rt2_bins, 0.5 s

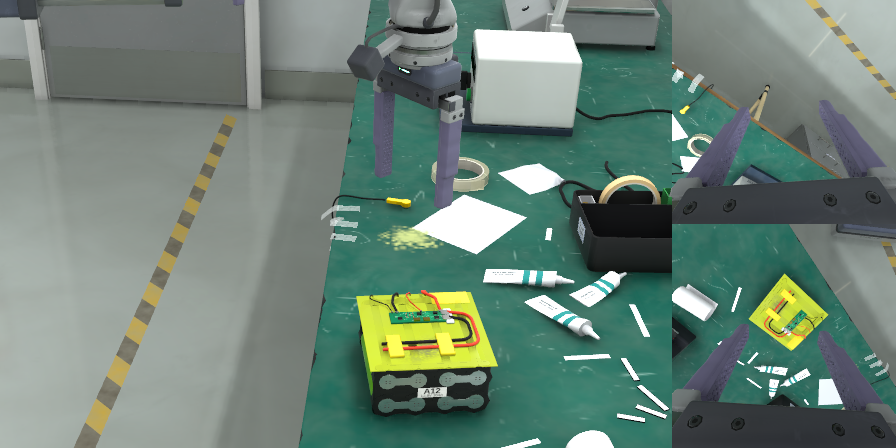R 557 -521 1047, 0 0 -100, 0 100 0, 80. L 793 170 1047, 0 0 -100, 0 100 0, 80. Camera -119 -1177 1525, 57 66 -49, 76 -65 1

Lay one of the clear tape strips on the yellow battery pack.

0 142 143 128 128 125 120 128 128 128 128 128 128 128 0
